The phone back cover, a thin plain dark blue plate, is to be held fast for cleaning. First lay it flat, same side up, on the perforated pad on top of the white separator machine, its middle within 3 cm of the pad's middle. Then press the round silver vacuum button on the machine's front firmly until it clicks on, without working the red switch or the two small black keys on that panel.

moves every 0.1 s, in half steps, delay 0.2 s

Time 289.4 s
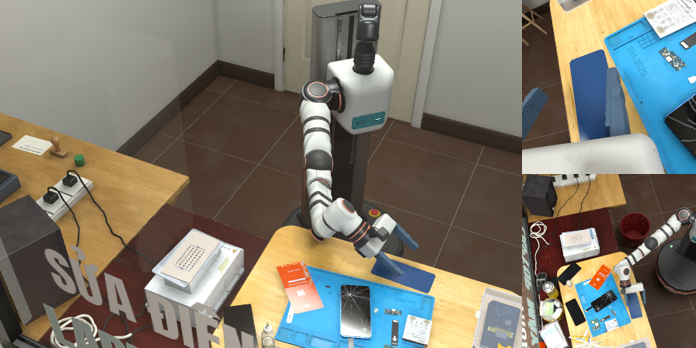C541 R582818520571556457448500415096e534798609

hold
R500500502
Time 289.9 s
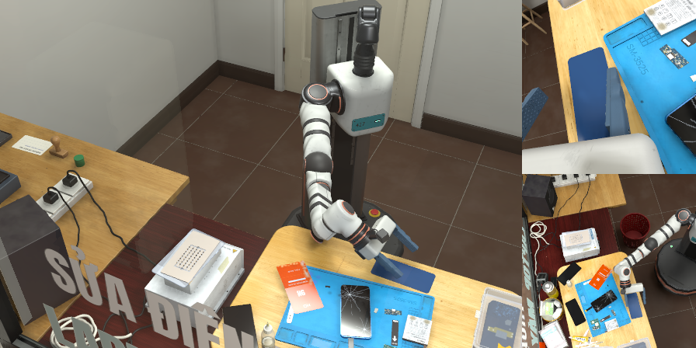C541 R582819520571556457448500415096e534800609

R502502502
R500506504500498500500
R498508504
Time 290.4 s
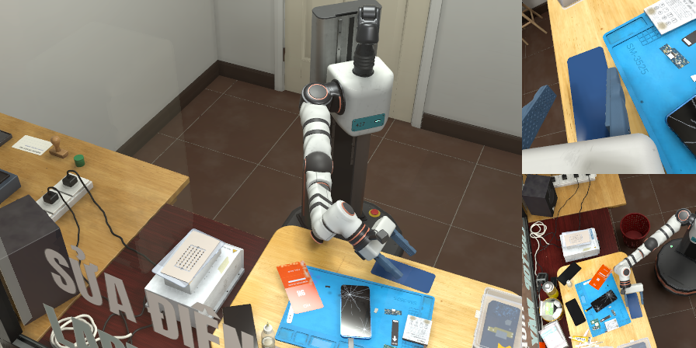C541 R582820520571556457449500414081e534800608

R500508502
R500508504
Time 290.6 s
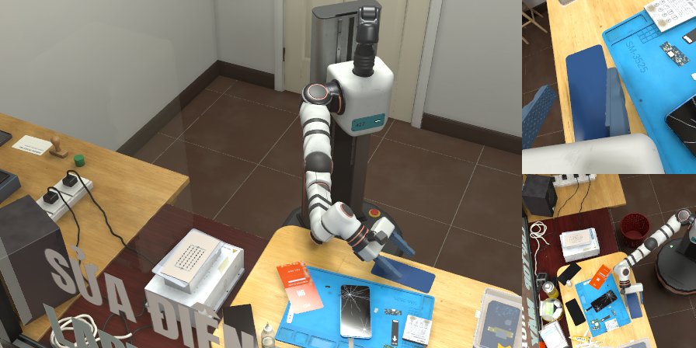C541 R581821520571556458449500414081e534800609

R500508504
R500508502
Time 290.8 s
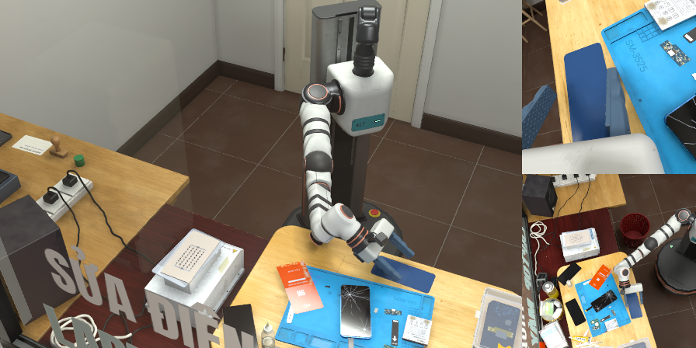C541 R581822520571556458450500414081e534799608

R500508502
R500508502
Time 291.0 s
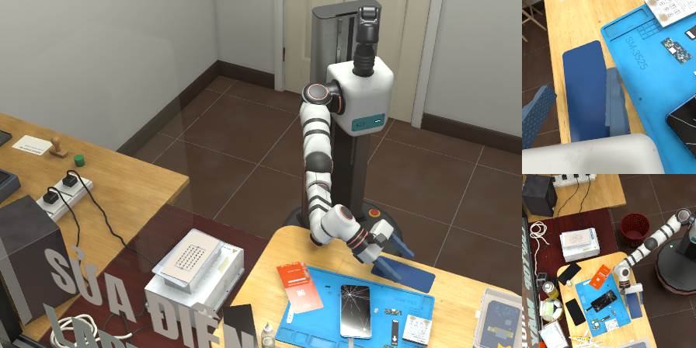C541 R581823520571556458450500414081e534800608

R500508502
R502506504498498500500
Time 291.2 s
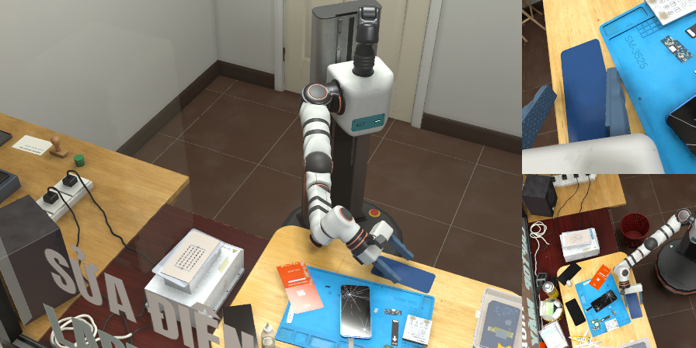C541 R581824520571556458450500414081e534800608

R502506504
R502504502500500500500
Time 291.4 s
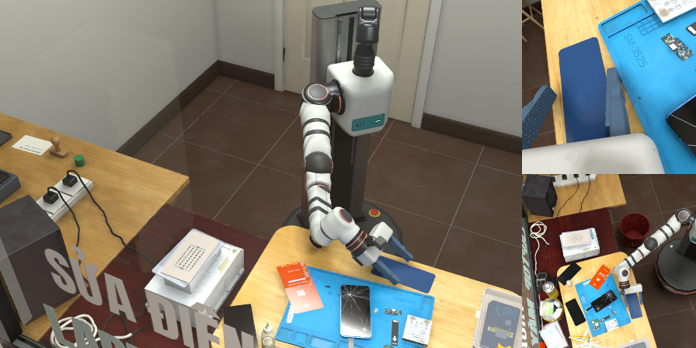C541 R581825520571556458449500414081e534800609

R502504502
R500504504
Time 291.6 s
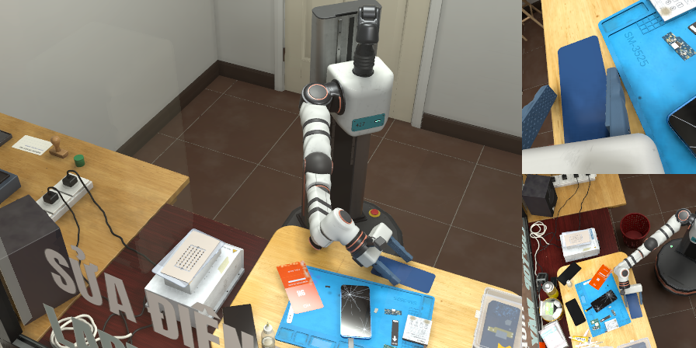C541 R581826520572556459450500413081e534800609

R500506504
R502498502
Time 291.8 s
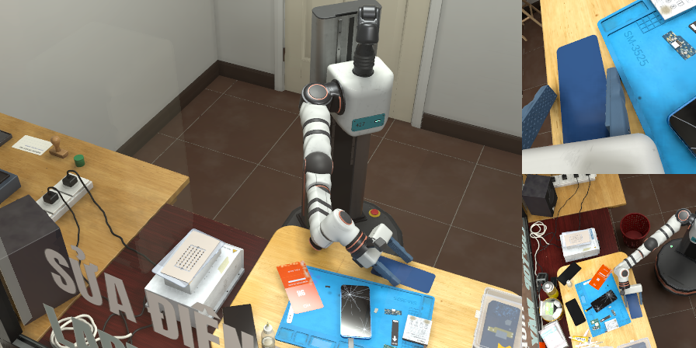C541 R581826520572556459450500413081e534800609

hold
hold
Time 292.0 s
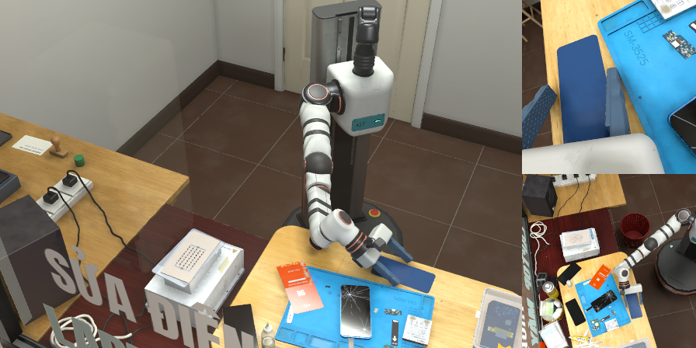C541 R581826520572556458450500413081e534800609

hold
hold
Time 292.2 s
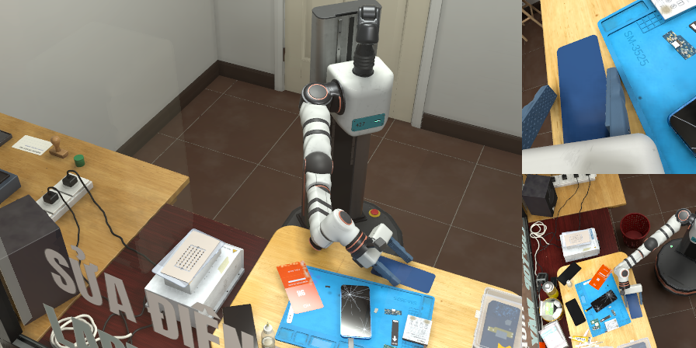C541 R581826520572556459450500413081e534800609

hold
R500498504500500500484
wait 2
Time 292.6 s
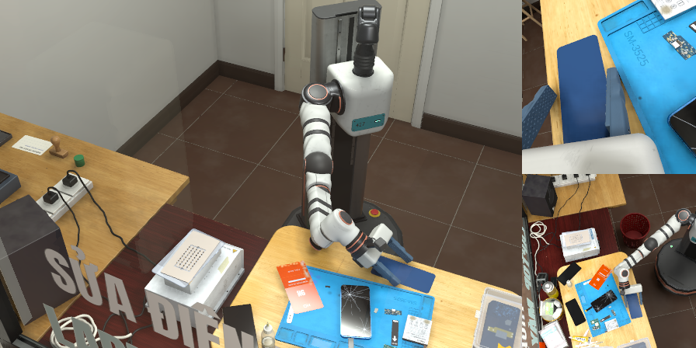C541 R581826520572556459450500413081e534800609

hold
hold
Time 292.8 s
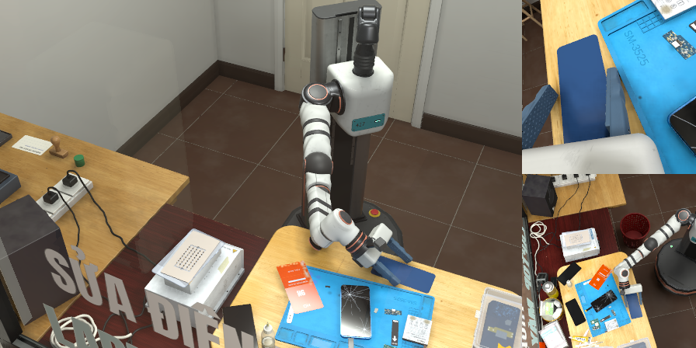C541 R581826520572556459450500413072e534800609

R500500502500500500493
R500500502500500500504
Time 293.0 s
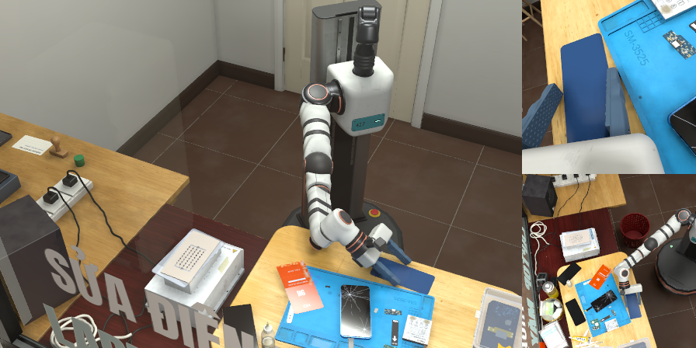C541 R581826520572556459450500413071e534800609

hold
hold
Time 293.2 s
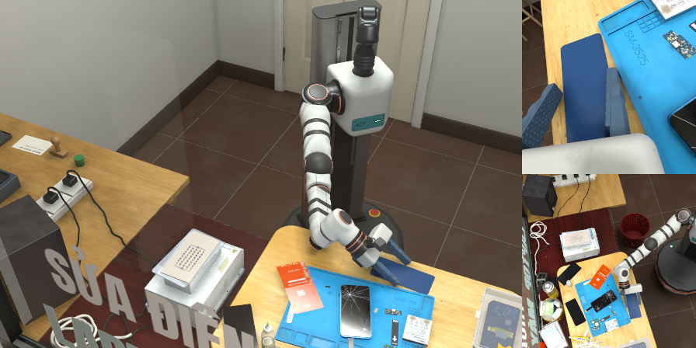C541 R581826520572556459450500413071e534800609

hold
hold
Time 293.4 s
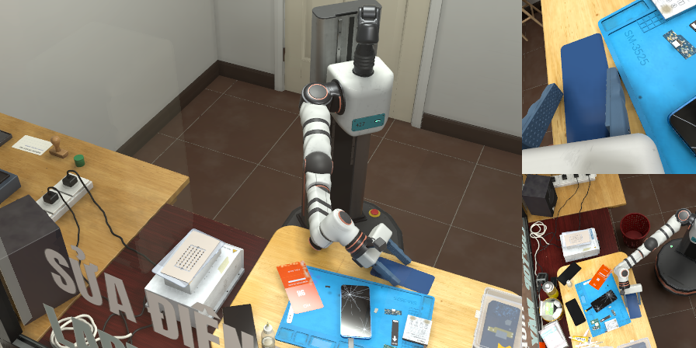C541 R581826520572556459450500413071e534800609

R502496502
R502486502e500490500
R502470502e500474500
R500458502e500462500
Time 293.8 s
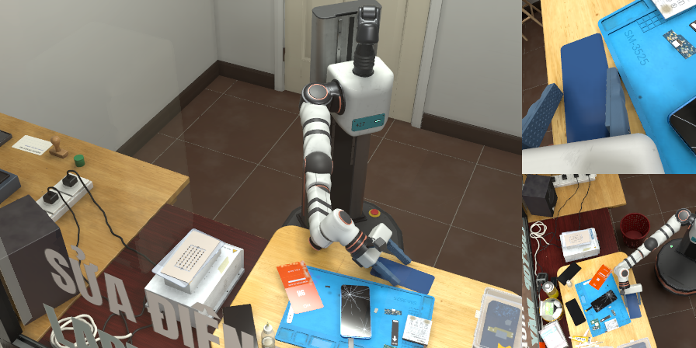C541 R581825520572556459450500413071e534799609

R500450502e500460500
R502458502e498464502
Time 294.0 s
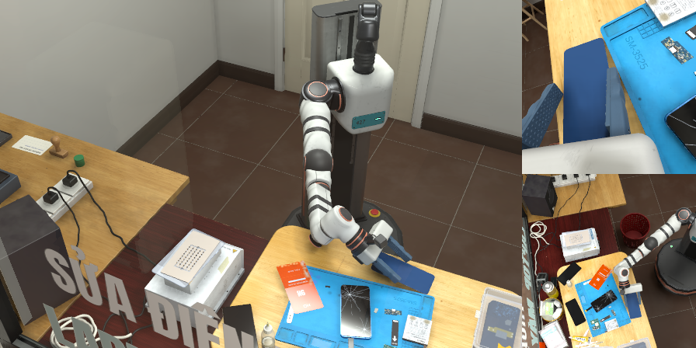C541 R581822520572556459450500413071e534797608

R502466504e500468500
R502466504e500466500
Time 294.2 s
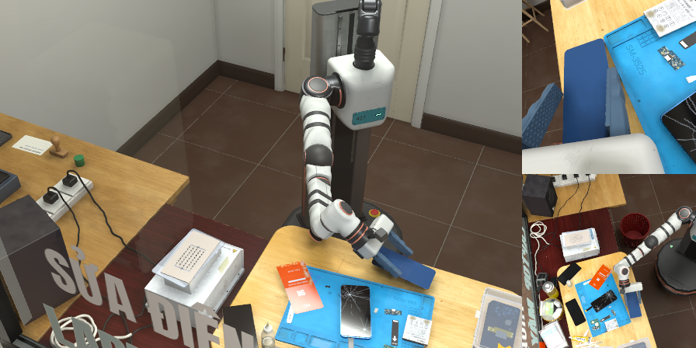C541 R581816520572556459450500413071e534793608

R500464502e500462500
R500464502e498464502
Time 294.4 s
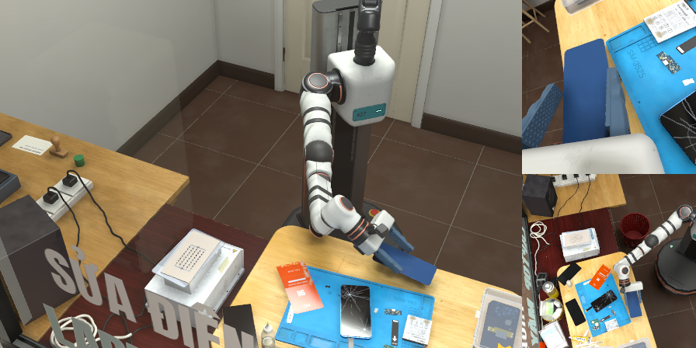C541 R581813520572556459450500413071e534789608

R502464504e500466500
R502464504e500464500
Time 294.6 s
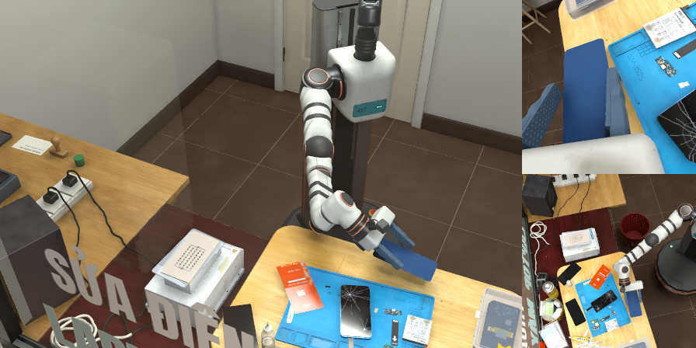C541 R581809520572556459450500413071e534785608

R502462502e498462502
R502462502e500464500
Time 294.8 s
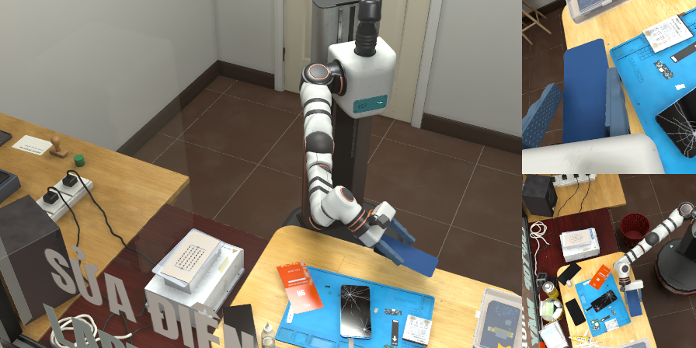C541 R581805520572556459450500413071e534782608

R502468504e500468500
R502472504e500468502
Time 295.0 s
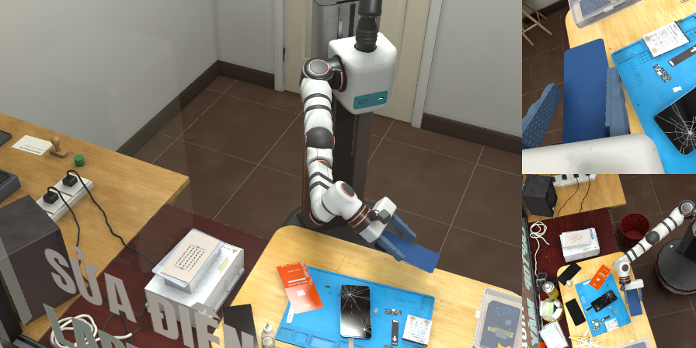C541 R581801520572556459450500413071e534777608

R500478504e500470502
hold
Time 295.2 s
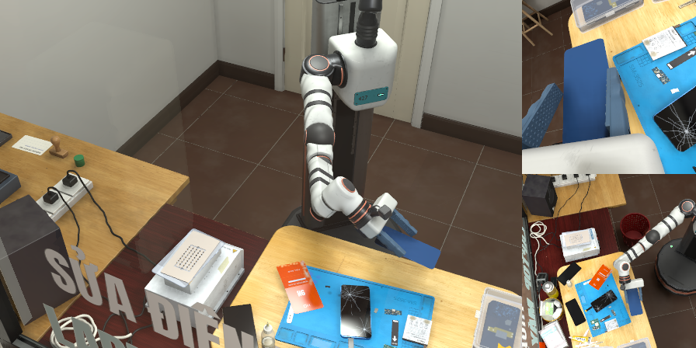C541 R581798520572556459450500413071e534774608

hold
R502500502
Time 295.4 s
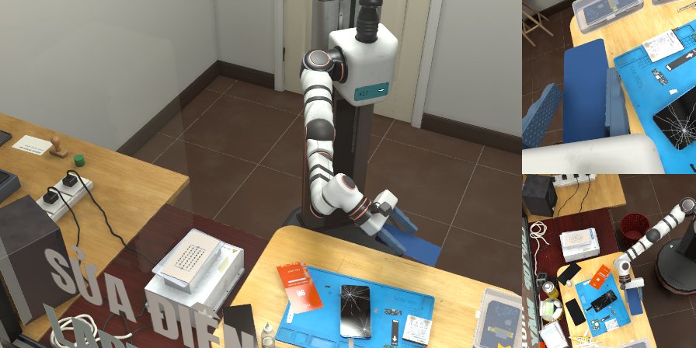C541 R581796520572556459450500413071e534771609

hold
hold
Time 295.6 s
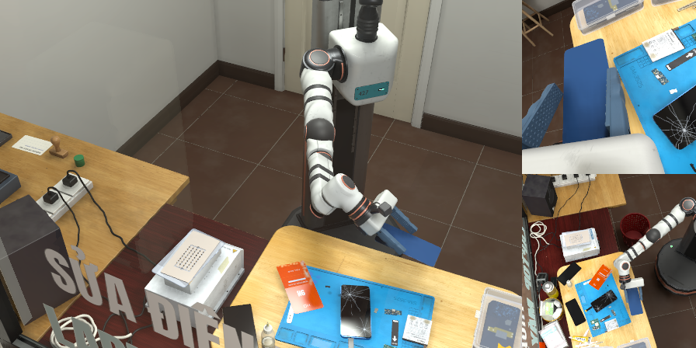C541 R581796520572556459450500413071e534770609

R492494504498502500500
R478494503498506500500
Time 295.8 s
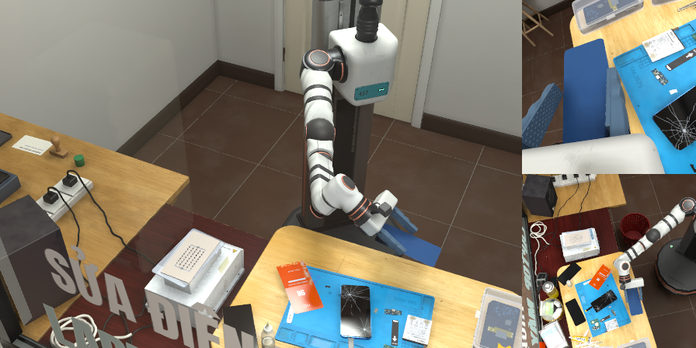C541 R581796520572556459450500413071e534770609

R460494504500510500500
R446490505500516500500
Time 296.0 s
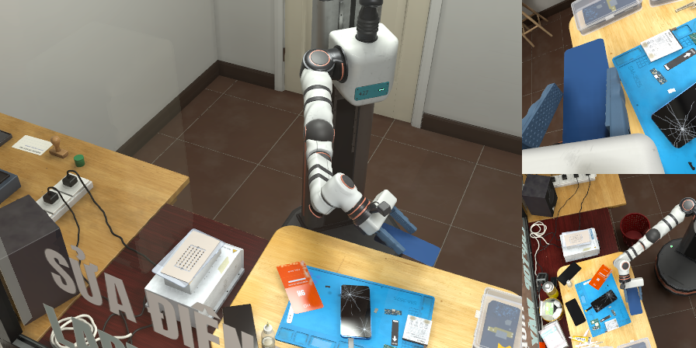C541 R579796520571556458449500414071e533771609

R426488506498524500500
R411486507498528500500
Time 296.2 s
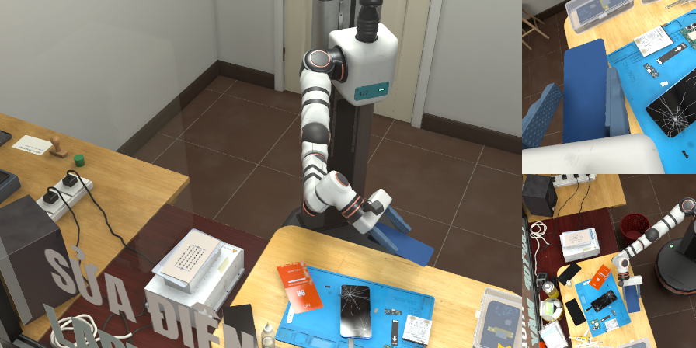C541 R574795520569556454445500417071e531775610

R401486508498532500500
R395486506498534500500
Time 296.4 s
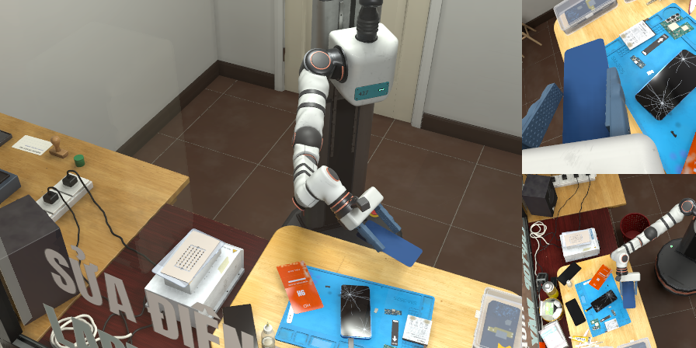C541 R562794521563556445435499424071e522782614

R393488506498534500500
R393490506498534500500
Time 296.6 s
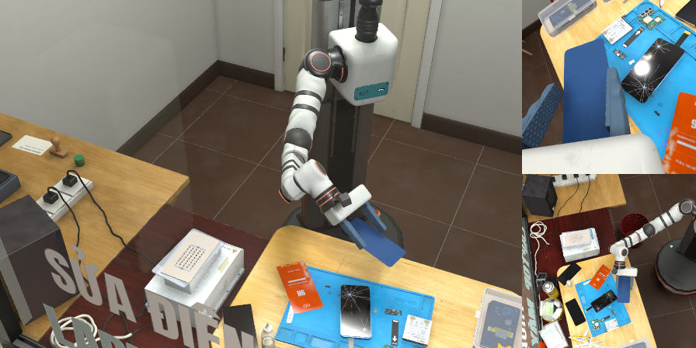C541 R553793521557555439427499431071e518784616

R391492508498536500500
R391492508498536500500
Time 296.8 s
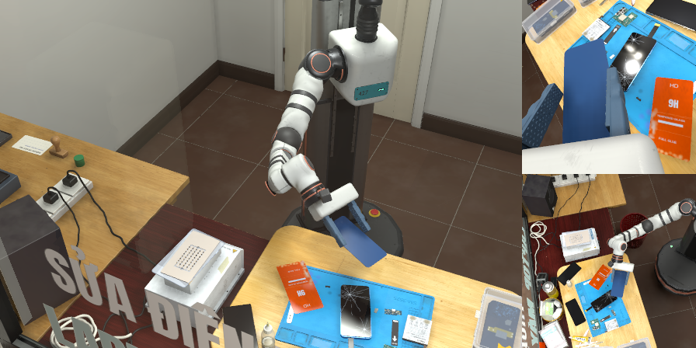C541 R541792522548555432419499441071e511786619

R391494508496534500500
R391496508498534500500
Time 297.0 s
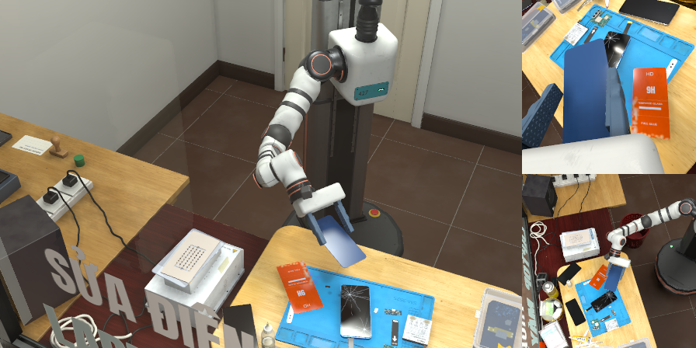C541 R529791522539554426412499453071e504786623

R391498508498536502500
R391498510498536502500
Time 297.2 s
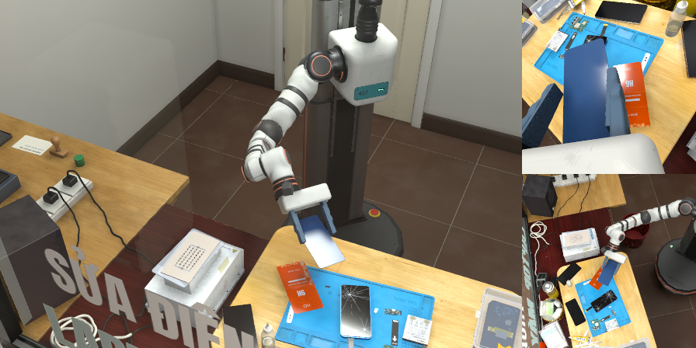C541 R517790523529553421406499465071e497785627

R389498510498536500500
R389498510498536500500
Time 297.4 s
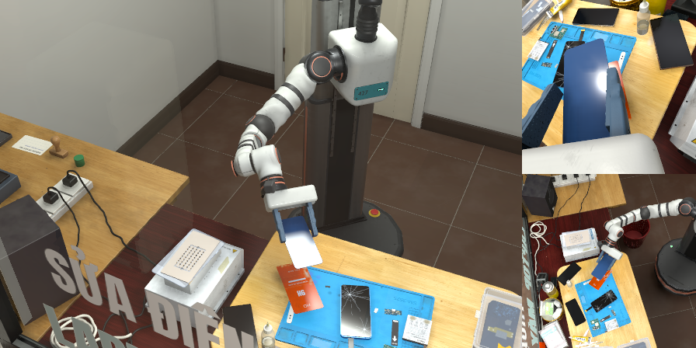C541 R505790524518553417402499478071e492783631

R389498512498536502500
R391498512498534502500
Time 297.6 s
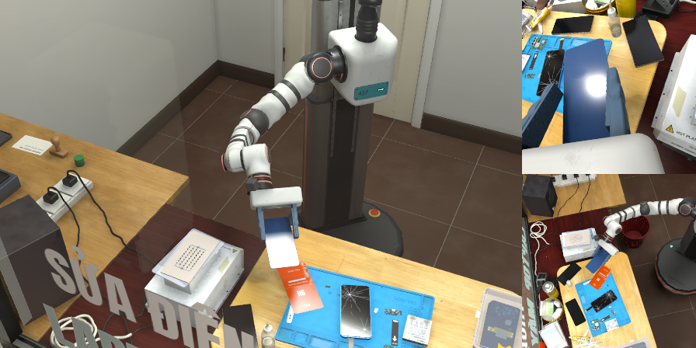C541 R492790525507552415400499492071e487780634

R391500512498534500500
R391500512498536500500
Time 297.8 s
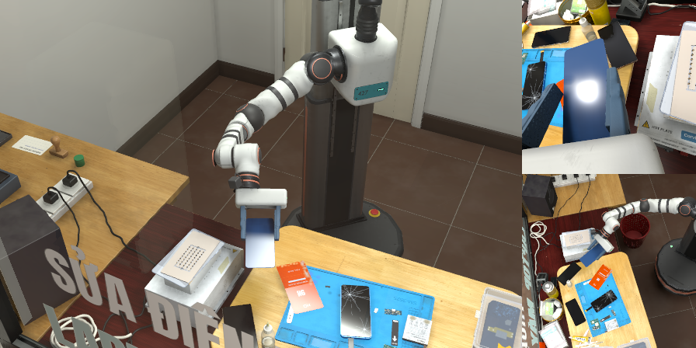C541 R480790526495552415400499505071e484777637

R393506514498536502500
R399510514498534502500
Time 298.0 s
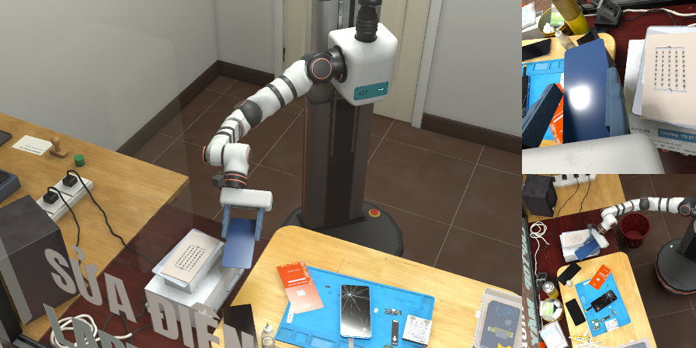C541 R464790527482551416402499521071e482774638

R411518513500530500500
R425522510500526500500
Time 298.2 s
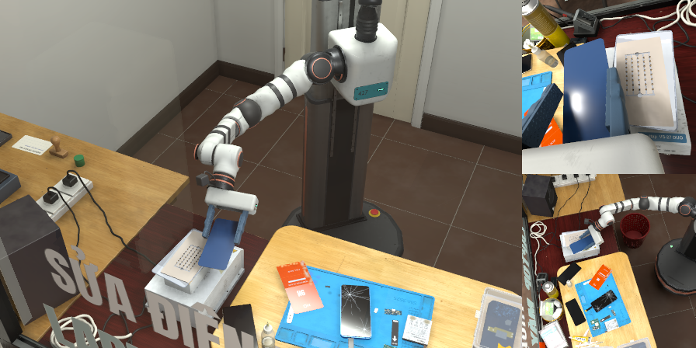C541 R456791528473551418405499531071e482773638

R446526507498520502500
R461526508500516502500
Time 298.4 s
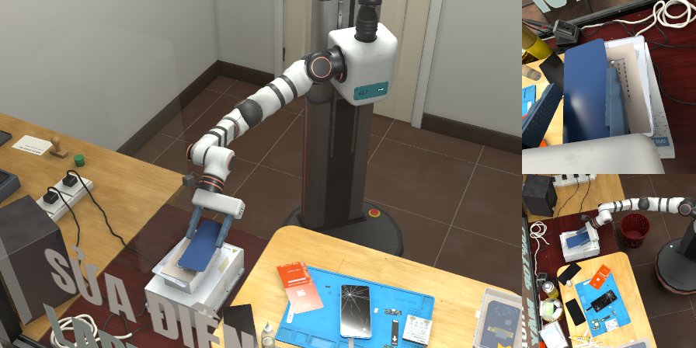C541 R444794529463551422410500543071e484773636

R476520507500510500500
R488514503500504500500
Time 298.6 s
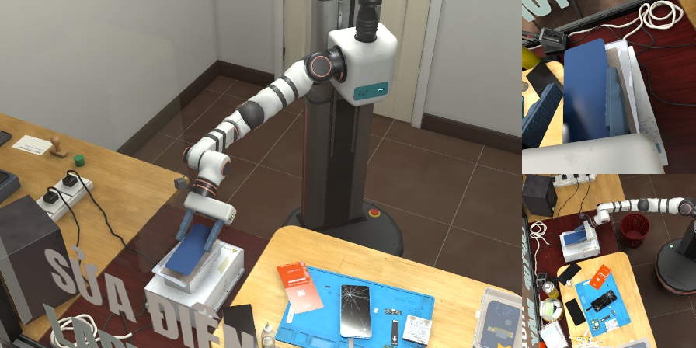C541 R440796530459550424412500547071e484773635

R496508504
hold
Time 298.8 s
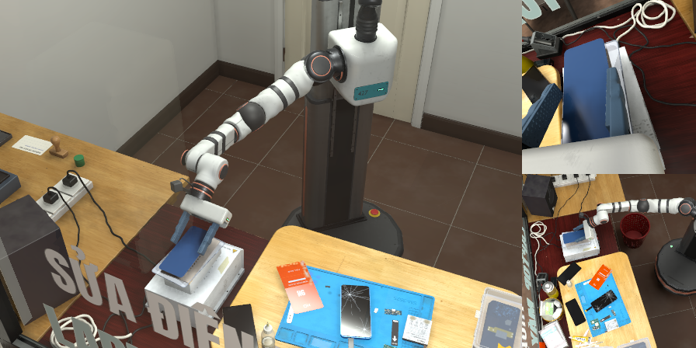C541 R437798530457550425413500550071e485773634

hold
hold
